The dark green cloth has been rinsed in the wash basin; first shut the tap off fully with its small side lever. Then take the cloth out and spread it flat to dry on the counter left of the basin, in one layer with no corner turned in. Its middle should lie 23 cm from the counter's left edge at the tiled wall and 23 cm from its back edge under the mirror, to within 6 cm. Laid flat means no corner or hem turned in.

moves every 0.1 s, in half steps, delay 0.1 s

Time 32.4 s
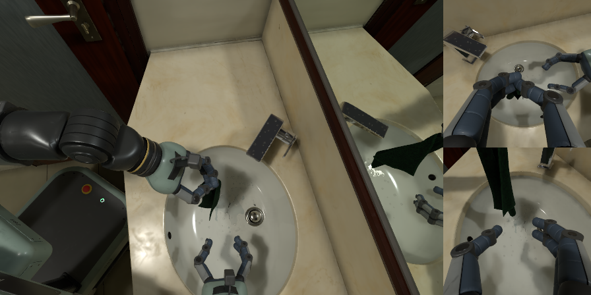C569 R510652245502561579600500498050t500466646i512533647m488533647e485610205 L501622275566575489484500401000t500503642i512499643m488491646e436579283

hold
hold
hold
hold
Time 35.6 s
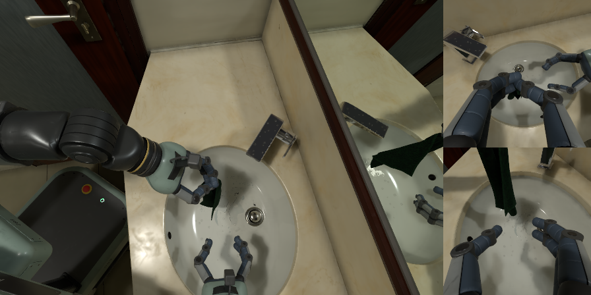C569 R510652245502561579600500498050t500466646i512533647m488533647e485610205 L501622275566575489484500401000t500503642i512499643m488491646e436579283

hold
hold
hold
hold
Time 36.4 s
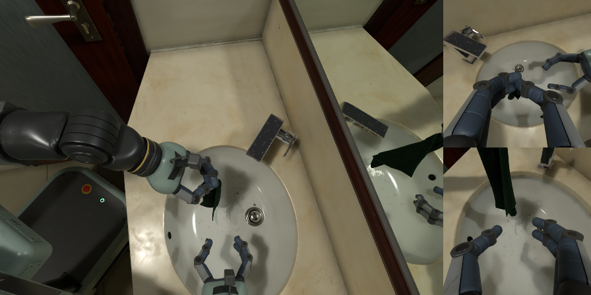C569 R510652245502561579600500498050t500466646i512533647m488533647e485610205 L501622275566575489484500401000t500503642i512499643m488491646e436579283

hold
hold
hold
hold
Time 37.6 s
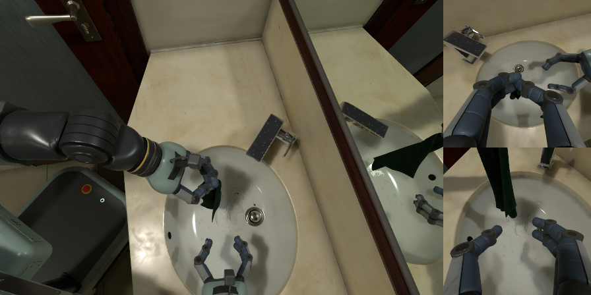C569 R510652245502561579600500498050t500466646i512533647m488533647e485610205 L501622275566575489484500401000t500503642i512499643m488491646e436579283

hold
hold
hold
hold
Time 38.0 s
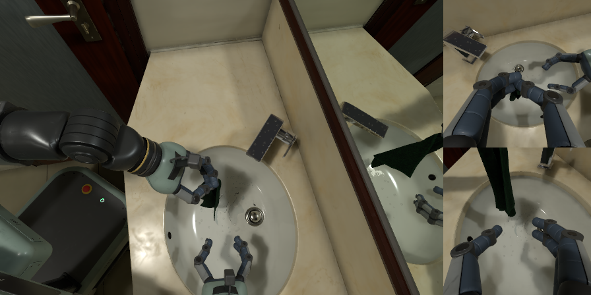C569 R510652245502561579600500498050t500466646i512533647m488533647e485610205 L501622275566575489484500401000t500503642i512499643m488491646e436579283

hold
hold
hold
hold
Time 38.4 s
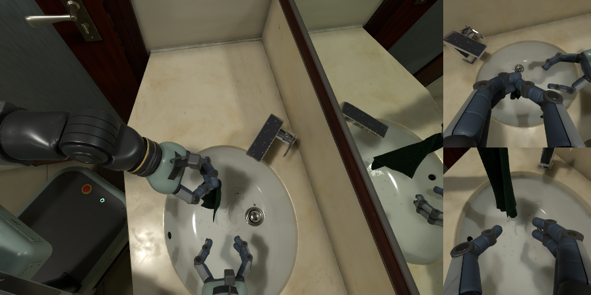C569 R510652245502561579600500498050t500466646i512533647m488533647e485610205 L501622275566575489484500401000t500503642i512499643m488491646e436579283

hold
hold
hold
hold
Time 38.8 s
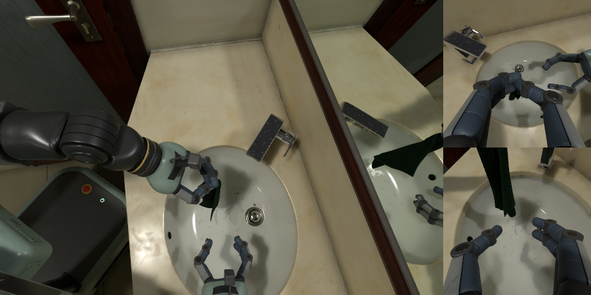C569 R510652245502561579600500498050t500466646i512533647m488533647e485610205 L501622275566575489484500401000t500503642i512499643m488491646e436579283

hold
hold
hold
hold
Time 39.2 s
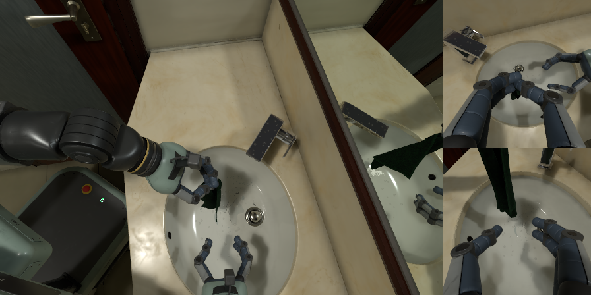C569 R510652245502561579600500498050t500466646i512533647m488533647e485610205 L501622275566575489484500401000t500503642i512499643m488491646e436579283

hold
hold
hold
hold
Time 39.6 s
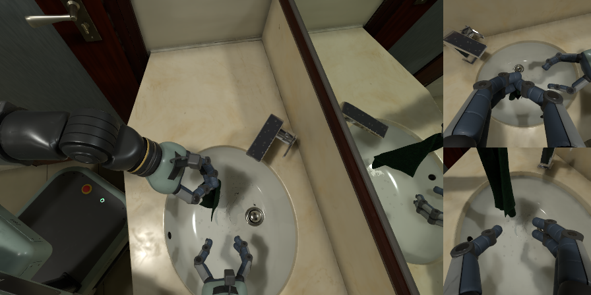C569 R510652245502561579600500498050t500466646i512533647m488533647e485610205 L501622275566575489484500401000t500503642i512499643m488491646e436579283

hold
hold
hold
hold
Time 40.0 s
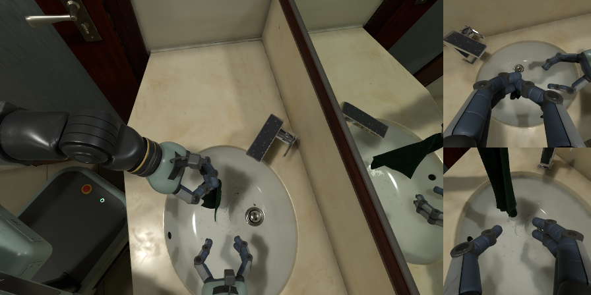C569 R510652245502561579600500498050t500466646i512533647m488533647e485610205 L501622275566575489484500401000t500503642i512499643m488491646e436579283

hold
hold
hold
hold
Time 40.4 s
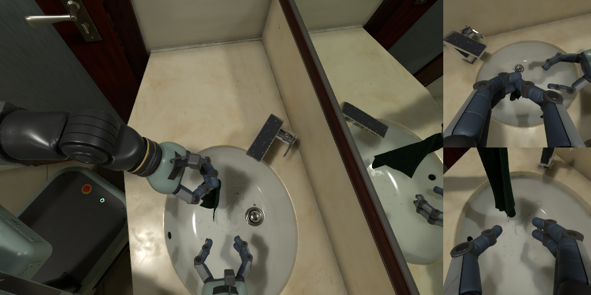C569 R510652245502561579600500498050t500466646i512533647m488533647e485610205 L501622275566575489484500401000t500503642i512499643m488491646e436579283

hold
hold
hold
hold
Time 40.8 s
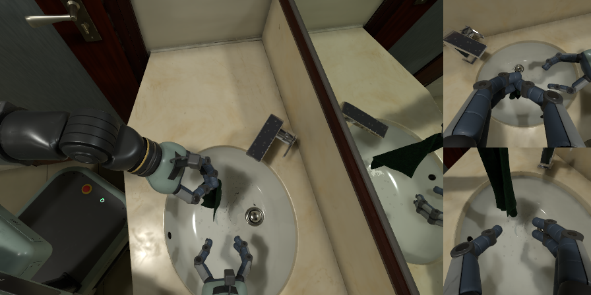C569 R510652245502561579600500498050t500466646i512533647m488533647e485610205 L501622275566575489484500401000t500503642i512499643m488491646e436579283

hold
hold
hold
hold
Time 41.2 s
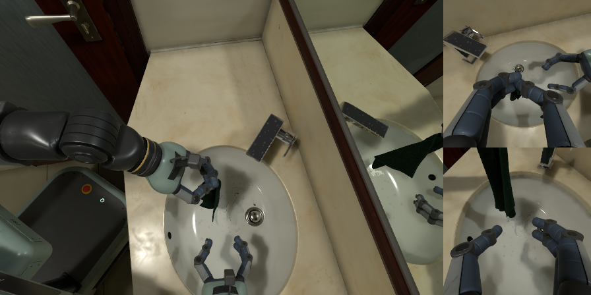C569 R510652245502561579600500498050t500466646i512533647m488533647e485610205 L501622275566575489484500401000t500503642i512499643m488491646e436579283

hold
hold
hold
hold
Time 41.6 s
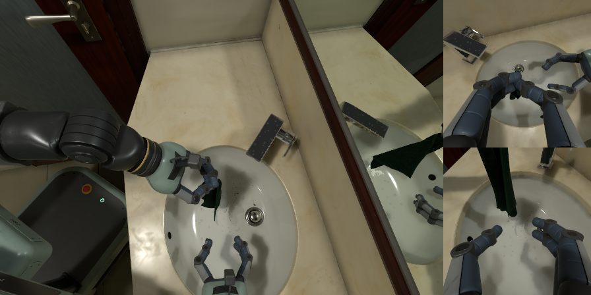C569 R510652245502561579600500498050t500466646i512533647m488533647e485610205 L501622275566575489484500401000t500503642i512499643m488491646e436579283

hold
hold
hold
hold
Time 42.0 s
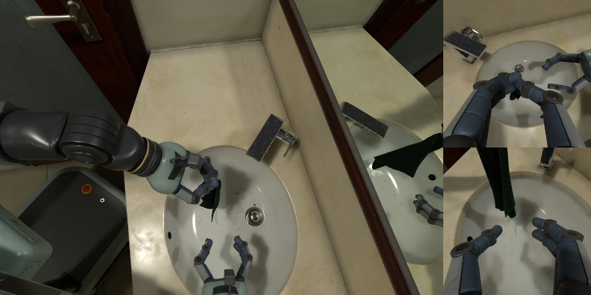C569 R510652245502561579600500498050t500466646i512533647m488533647e485610205 L501622275566575489484500401000t500503642i512499643m488491646e436579283

hold
hold
hold
hold
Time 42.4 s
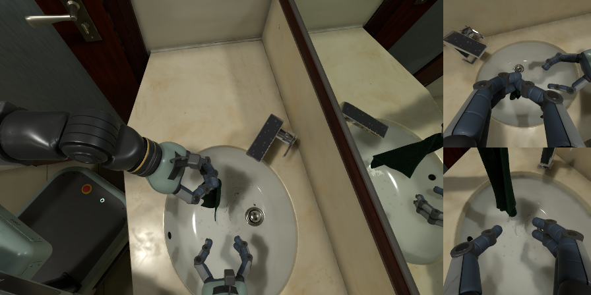C569 R510652245502561579600500498050t500466646i512533647m488533647e485610205 L501622275566575489484500401000t500503642i512499643m488491646e436579283

hold
hold
hold
hold
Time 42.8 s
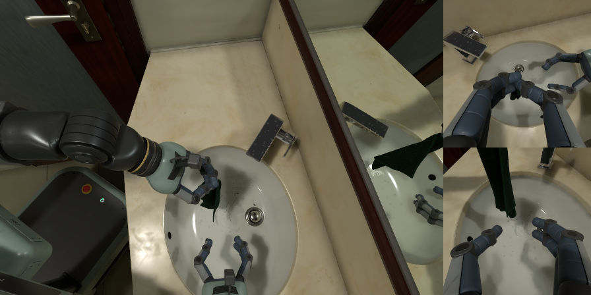C569 R510652245502561579600500498050t500466646i512533647m488533647e485610205 L501622275566575489484500401000t500503642i512499643m488491646e436579283

hold
hold
hold
hold
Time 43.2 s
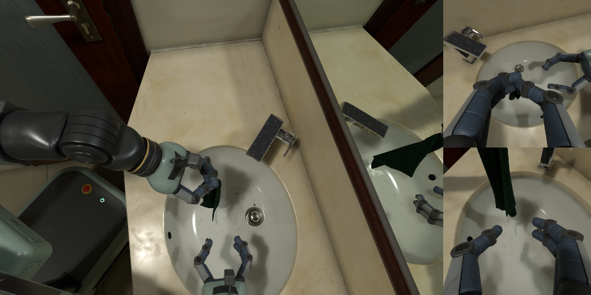C569 R510652245502561579600500498050t500466646i512533647m488533647e485610205 L501622275566575489484500401000t500503642i512499643m488491646e436579283

hold
hold
hold
hold
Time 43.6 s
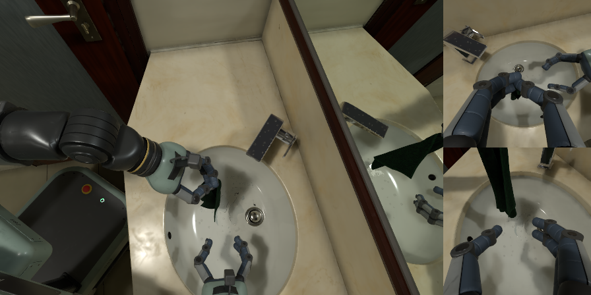C569 R510652245502561579600500498050t500466646i512533647m488533647e485610205 L501622275566575489484500401000t500503642i512499643m488491646e436579283

hold
hold
hold
hold
